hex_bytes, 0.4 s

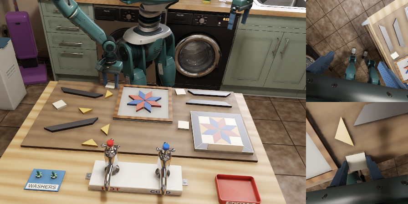R -167 715 1051, 0 100 0, -98 0 20, 44. L 423 436 1192, 0 100 0, -72 0 -69, 110. Base. Camera 1546, 3 61 79, 100 -5 0

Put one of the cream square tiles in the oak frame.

82B76172C8017FE7C7A20800800800800800800000800800800
